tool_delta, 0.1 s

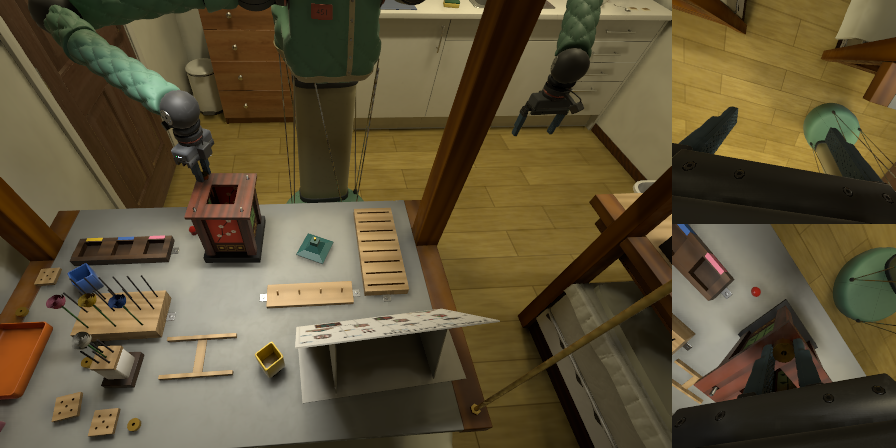R -356 699 739, 0 100 0, 34 0 94, 24. L 648 653 927, 0 100 0, -99 0 -13, 110. Base. Camera 937, 3 78 63, 100 -3 0

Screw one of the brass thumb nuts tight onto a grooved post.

R499499501500500502486 L500500500500500500500 B500500500
